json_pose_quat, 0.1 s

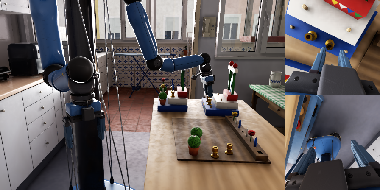R 480 -215 166, 0 0 -100, 0 -100 0, 94. L 225 680 115, 10 19 -98, 88 -47 0, 35. Base. Camera 1123 -431 495, -80 54 -27, 56 83 0
{"right": {"position": [0.480, -0.215, 0.166], "rotation": [0.000, 1.000, 0.000, 0.000], "gripper": 0.094}, "left": {"position": [0.225, 0.680, 0.115], "rotation": [0.055, -0.853, -0.511, -0.093], "gripper": 0.035}, "base": [0.000, 0.000, 0.000]}

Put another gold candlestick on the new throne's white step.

{"right": {"position": [0.480, -0.216, 0.166]}, "left": {"position": [0.251, 0.651, 0.131], "rotation": [0.054, -0.862, -0.495, -0.094], "gripper": 0.040}}
